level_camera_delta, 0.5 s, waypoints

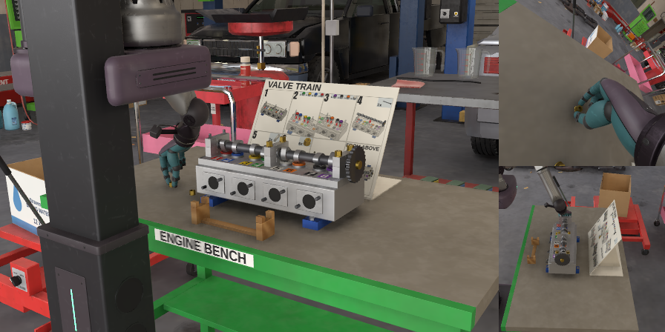R -230 484 1590, 0 100 0, -61 0 79, 5, tips 15 33 124, 15 63 125, 7 43 74, -10 40 66, -21 39 59. Base. Camera 499, -1 27 96, 100 3 0

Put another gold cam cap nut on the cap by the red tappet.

R501488499500496500495t500509497i501491498m500500498r500500498l500500498 B500500500
